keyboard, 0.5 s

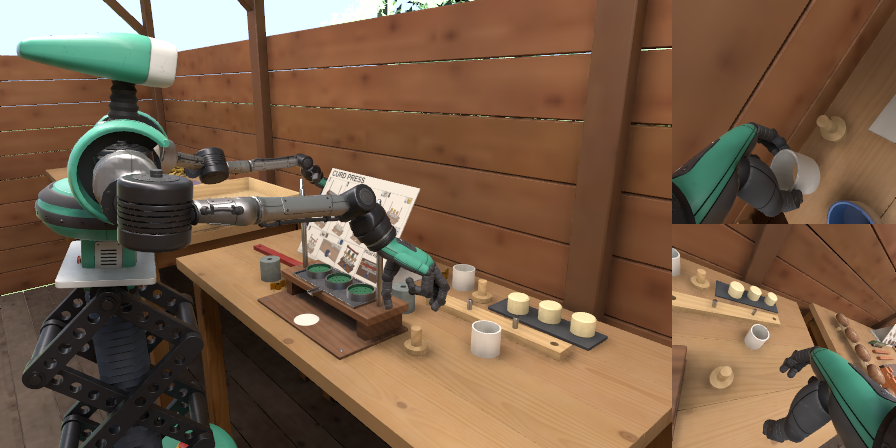R 129 401 831, 0 100 0, 100 0 -2, 69, tips 15 5 124, 24 88 126, 6 89 126, -10 40 66, -21 39 60. L -30 471 1767, -5 98 17, -95 0 -32, 51, tips 15 -12 125, 24 -78 126, 6 -78 125, -10 -40 60, -21 -40 55. Base. Camera 553, -1 28 96, 100 3 0

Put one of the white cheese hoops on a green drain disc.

L> a30 r92 s51 x15 thumb 0 -1 -1 index 0 -1 -1 ring 0 -1 -2 little 0 -1 -2
